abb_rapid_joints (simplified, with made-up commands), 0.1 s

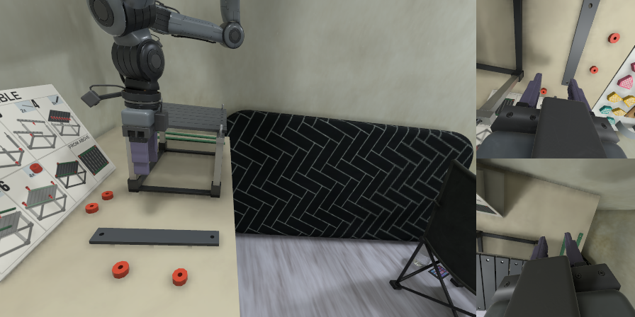R joints -17 4 2 114 14 -86 -14, 373 -312 302, 20 -10 -98, -1 -100 10, 36. L joints 60 32 -121 82 -40 -19 -63, 364 225 160, 0 0 -100, 37 93 0, 54. Torso joints 757. Base. Camera 393 688 381, -44 -80 -40, -89 44 12
T_ROB_R: MoveAbsJ [-16.8,4.3,1.7,114.4,14.0,-86.2,-14.0], v10, fine, tool0;
T_ROB_R: g_MoveTo 36.3;
T_ROB_L: MoveAbsJ [60.3,32.4,-120.7,82.4,-40.5,-19.1,-63.1], v10, fine, tool0;
T_ROB_L: g_MoveTo 54.0;
Set_torso [757.1];
Set_base [0.0,0.0,0.0];

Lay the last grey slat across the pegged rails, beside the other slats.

T_ROB_L: MoveAbsJ [57.2,31.0,-121.6,72.1,-35.9,-13.7,-68.7], v500, fine, tool0;
